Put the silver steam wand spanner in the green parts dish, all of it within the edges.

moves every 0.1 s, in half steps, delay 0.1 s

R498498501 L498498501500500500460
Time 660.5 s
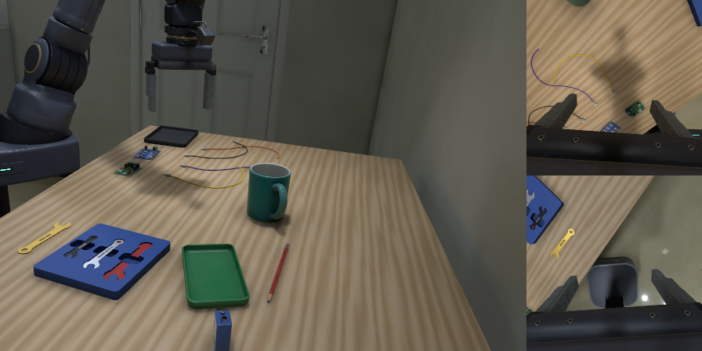C521 R385554399500600500415500447110e316474430 L463556479500600500415500447110e413469532

L495500488497504500460
L493506470496510501460
L486512441491518502500
R497500500 L484518414487526503460
L482520395481530503460
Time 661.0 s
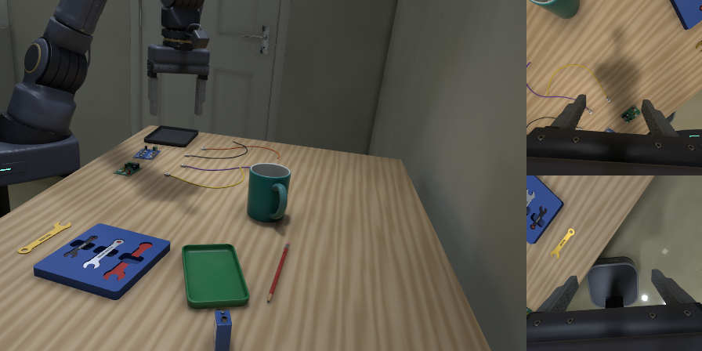C521 R385554399500600500415500447110e316474430 L461558468498600494410496457069e417470527

L481522391480532501460
L478524388480534501460
L479522389479532500472
L479522389479532500500
L480522386477534498500
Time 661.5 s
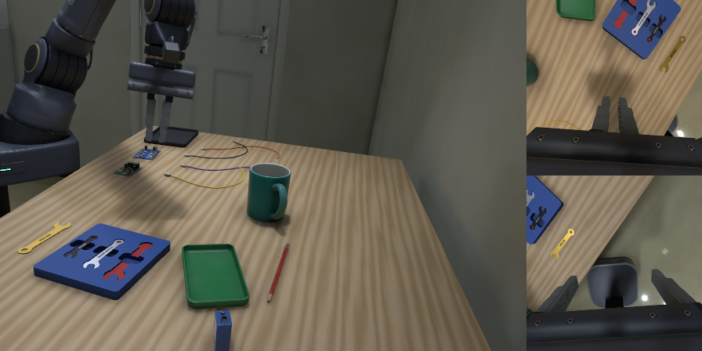C521 R385554399500600500415500447110e316474430 L457565439493597479402490486012e426475515

L478524385476534497500
L479526389478532495500
L480532393476532494500
L480540393476532494500
L484552404478528493500
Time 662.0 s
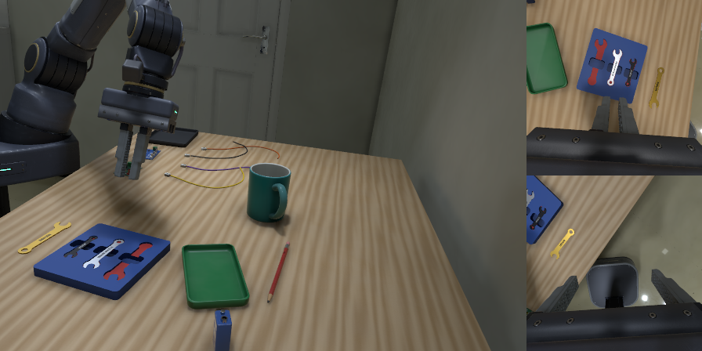C521 R385554399500600500415500447110e316474431 L452573410488592463402494517012e435486499

L486562422481524493500
L490564445485518495500
L495554473492510496500
L499534493
hold
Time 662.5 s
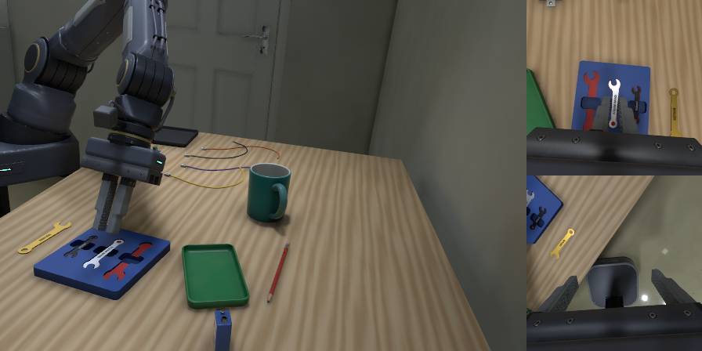C521 R385554399500600500415500447110e316474431 L450587398485589456405499531012e441496490

L498502501499500498500
hold
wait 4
L497496503
hold
hold
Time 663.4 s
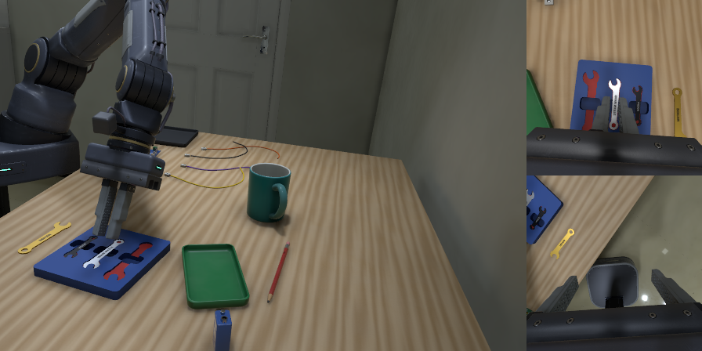C521 R385554399500600500415500447110e316474431 L449587398486589456405500531012e441496491

hold
L497514500498500501500
L494528500
L494532502
L497522503
L498514501
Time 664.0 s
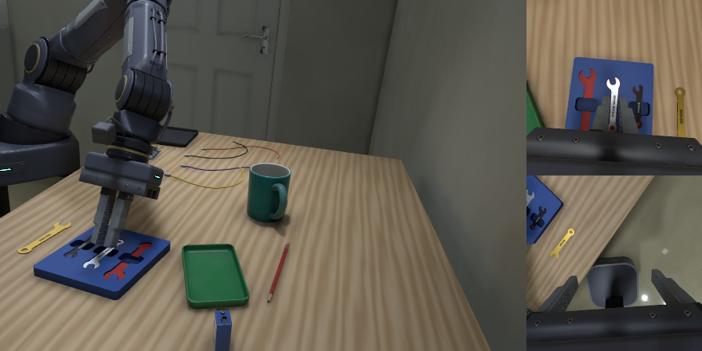C521 R385554399500600500415500447110e316474431 L449592398485588455405500531012e443499489

L498510501
hold
hold
hold
L497498500500500500488
hold
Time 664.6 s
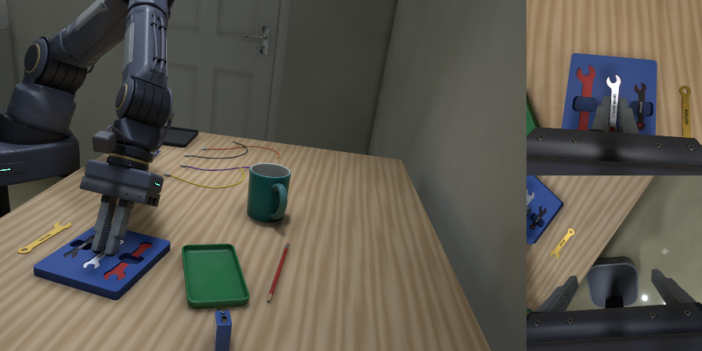C521 R385554399500600500415500447110e316474431 L449594398485588455405500531012e443500489

hold
hold
hold
hold
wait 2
L498488501
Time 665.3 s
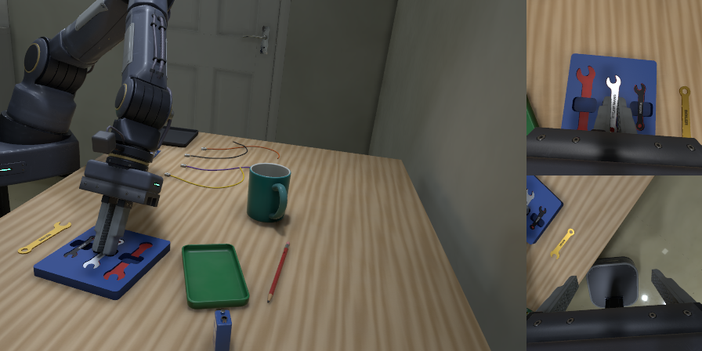C521 R385554399500600500415500447110e316474431 L449594398485588455405500531009e443500489

L501476502500498500500
L506458500500496500500
L516446500502490499500
L546446495502480499500
L574456492502470499500
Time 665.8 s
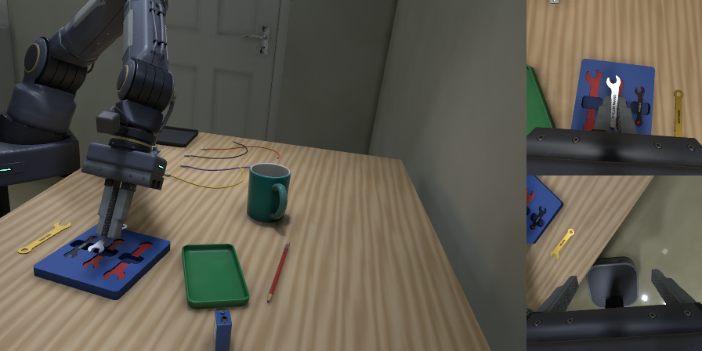C521 R385554399500600500415500447110e316474431 L453584398489589455403500524009e440495491

L596474489502466499500
L602488487502464499500
L607498488500464500500
L603504489499466498500
L596514489497466497500
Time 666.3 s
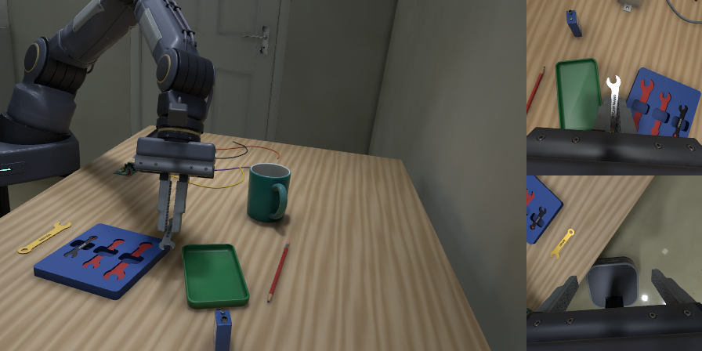C521 R385554399500600500415500447110e316474431 L479582394503589454400500493009e442501485

L579522491497470497500
L550530494499480498500
L526530499499490498500
L506520500499496498500
L498506501
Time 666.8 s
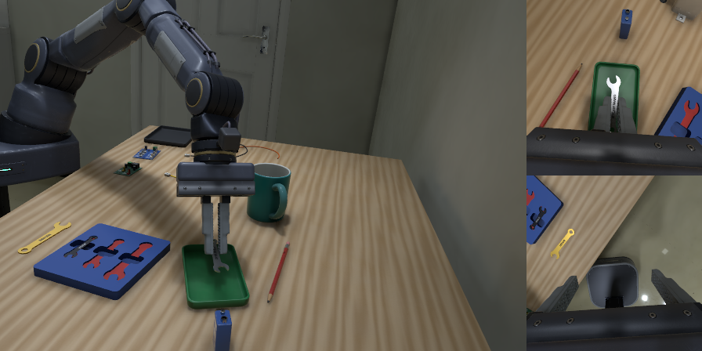C521 R385554399500600500415500447110e316474431 L492588393511588454403501477009e444508481

hold
hold
L492508509
L489520515500502503500
L492526512
L495528507
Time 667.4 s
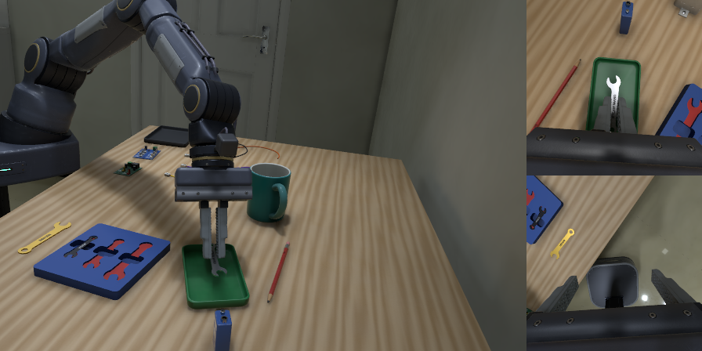C521 R385554399500600500415500447110e316474431 L490591395510588454402500478009e445508482

L497522503
L498512501
L498504501
hold
hold
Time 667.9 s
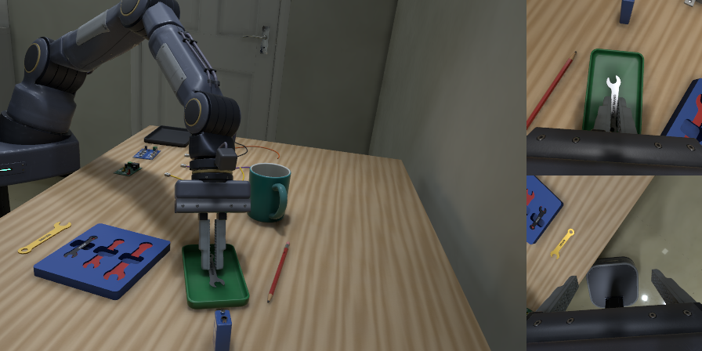C521 R385554399500600500415500447110e316474431 L490596395510588454402499478009e446510482

hold
L497498500500500500511
hold
hold
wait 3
L497488503
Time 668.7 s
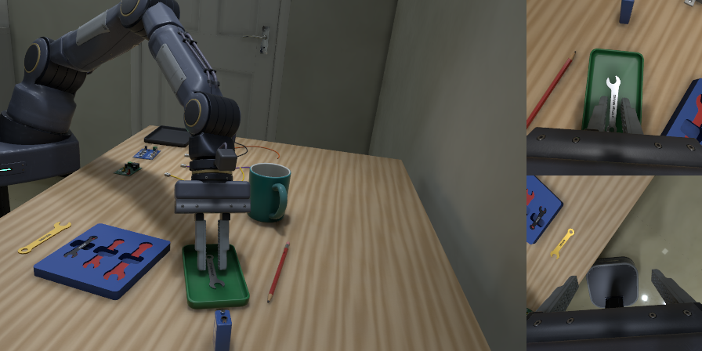C521 R385554399500600500415500447110e316474431 L490596395510588454402499478020e446510482

L497472503
L497446503499500498540
L494424505499500498540
L486410512500500500540
L480410520500500500540
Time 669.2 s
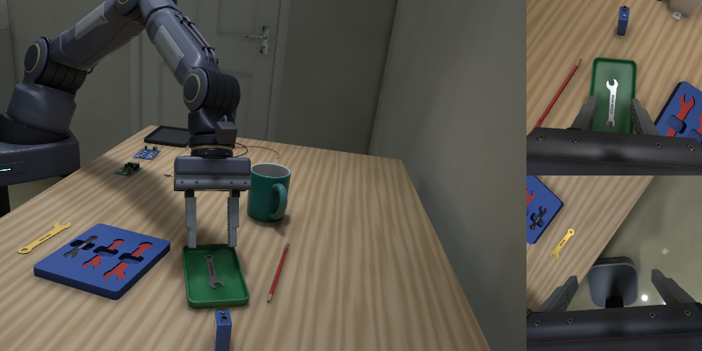C521 R385554399500600500415500447110e316474431 L489582396510588454402500478063e443502485

L478424521500500500540
L483444517500500500533
L488466510
L493484504
hold
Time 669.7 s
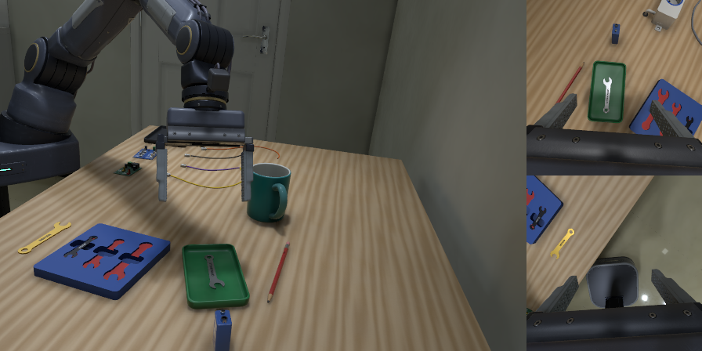C521 R385554399500600500415500447110e316474431 L486569399510588454402500478110e439494490

hold
hold
hold
hold
hold
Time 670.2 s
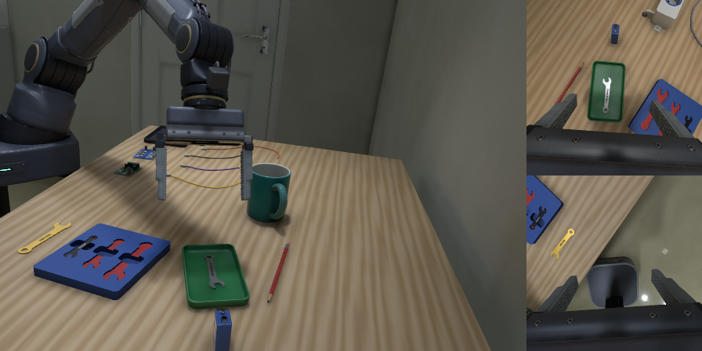C521 R385554399500600500415500447110e316474431 L486569399510588454402500478110e439494490

hold
hold
hold
hold
hold
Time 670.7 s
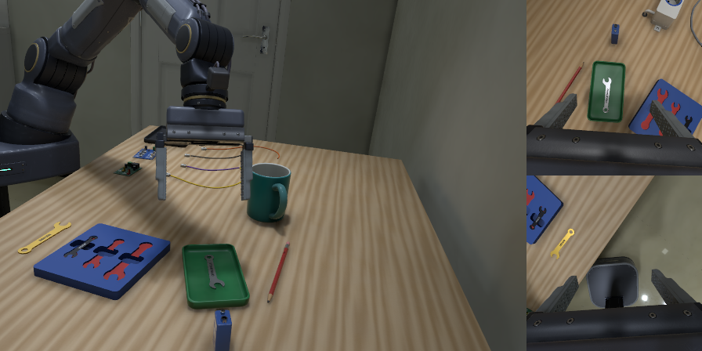C521 R385554399500600500415500447110e316474431 L486569399510588454402500478110e439494490

done
